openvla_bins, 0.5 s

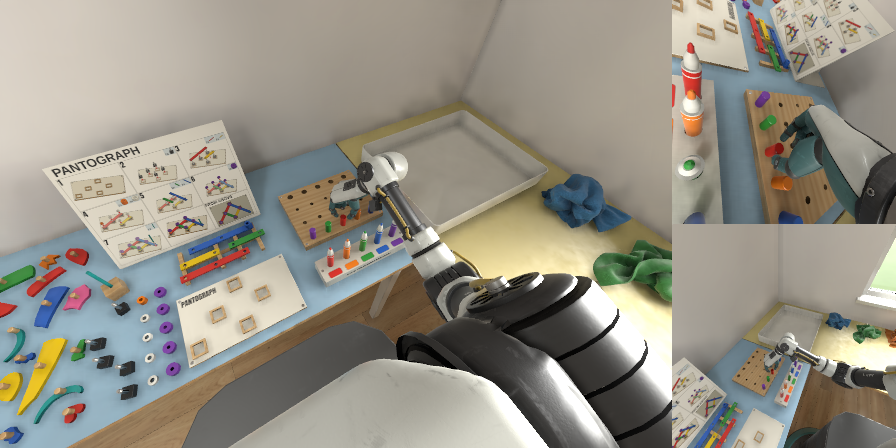R 21 -27 795, -1 58 82, -98 -16 10, 14, tips 15 27 125, 15 67 126, 6 44 74, -10 40 66, -22 39 59. Base. Head -29 54. Camera 702, 1 -57 -82

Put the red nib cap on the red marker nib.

128 130 131 128 128 128 0 129 130 127 129 124 128 128 128 128 128 128 128 128 128 128 128 128 128 128 128
